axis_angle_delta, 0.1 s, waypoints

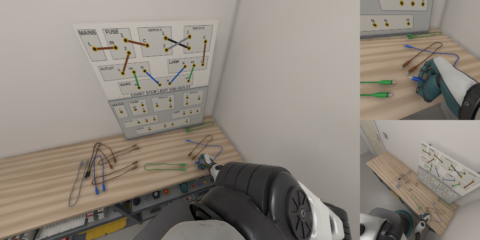R 245 -405 17, 48 25 -84, 47 -88 1, 0, tips 14 35 106, 20 56 109, 7 45 63, -10 43 56, -22 42 51. Base. Head -43 43. Camera 48 -62 750, 54 -50 -68, -68 -73 0

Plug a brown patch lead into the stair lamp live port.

position: -1.6 0.4 -1.6; rotation: 0.65 0.70 0.29 0.7; gripper: 0.0; thumb: 0.1 0.4 -0.2; index: 0.0 -0.5 -0.3; middle: 0.0 0.0 0.0; ring: 0.0 0.0 0.0; little: 0.1 -0.1 0.1
base: 0.0 0.0 0.0
head: -0.1 0.0
